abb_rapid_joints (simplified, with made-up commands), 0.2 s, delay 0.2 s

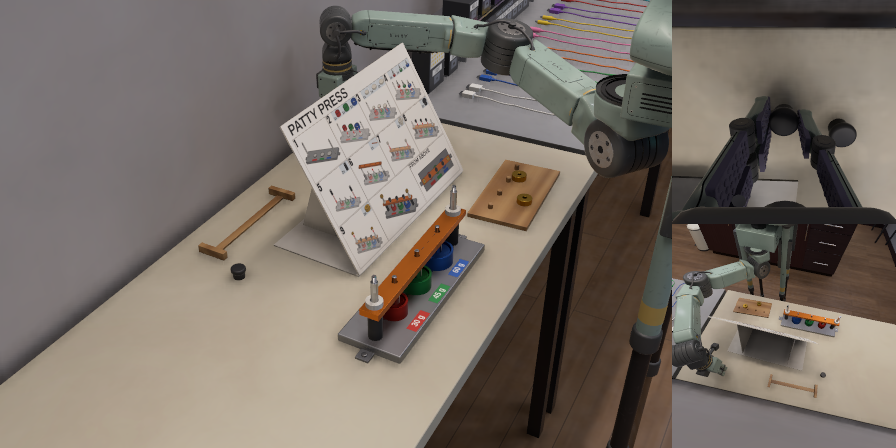R joints 37 100 -86 69 -82 97 -147, 849 -22 897, 0 0 -100, 0 -100 0, 25. Torso joints 609. Base. Camera -11 1366 1756, 44 -70 -56, -86 -51 -4
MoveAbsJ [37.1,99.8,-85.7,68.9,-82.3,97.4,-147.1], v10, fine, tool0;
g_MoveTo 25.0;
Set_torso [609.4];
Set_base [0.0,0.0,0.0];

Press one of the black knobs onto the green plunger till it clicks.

MoveAbsJ [39.2,106.2,-81.3,66.5,-78.2,104.0,-149.8], v300, fine, tool0;
g_MoveTo 0.7;
Set_base [0.0,-0.1,0.0];
